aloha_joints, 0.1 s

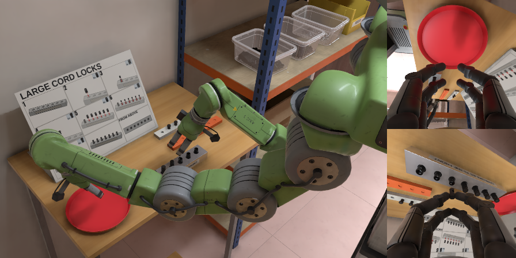R joints -29 4 28 96 127 128 57, 532 23 98, 42 10 -90, -24 97 0, 8, tips 18 -10 146, 18 14 146, -18 4 146, -18 -6 146. L joints 23 35 23 50 143 154 -74, 607 303 104, 3 -45 -89, 100 7 0, 21, tips 18 19 146, 18 -19 146, -18 -18 146, -18 19 147. Torso joints 675. Base. Camera -24 780 943, 42 -64 -64, -81 -58 4
[0.399, 0.619, 0.398, 0.880, 2.500, 2.685, -1.283, 0.17, 0.018, 0.019, 0.146, 0.018, -0.019, 0.146, -0.018, -0.018, 0.146, -0.018, 0.019, 0.147, -0.514, 0.064, 0.485, 1.672, 2.222, 2.233, 0.993, 0.06, 0.018, -0.010, 0.146, 0.018, 0.014, 0.146, -0.018, 0.004, 0.146, -0.018, -0.006, 0.146, 0.675, 0.000, 0.000, 0.000]

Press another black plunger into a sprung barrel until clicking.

[0.399, 0.619, 0.398, 0.880, 2.500, 2.684, -1.283, 0.17, 0.018, 0.019, 0.146, 0.018, -0.019, 0.146, -0.018, -0.018, 0.147, -0.018, 0.019, 0.147, -0.516, 0.063, 0.473, 1.672, 2.241, 2.210, 0.998, 0.00, 0.018, 0.006, 0.138, 0.018, -0.010, 0.134, -0.018, -0.018, 0.132, -0.018, 0.016, 0.133, 0.675, 0.000, 0.000, 0.000]
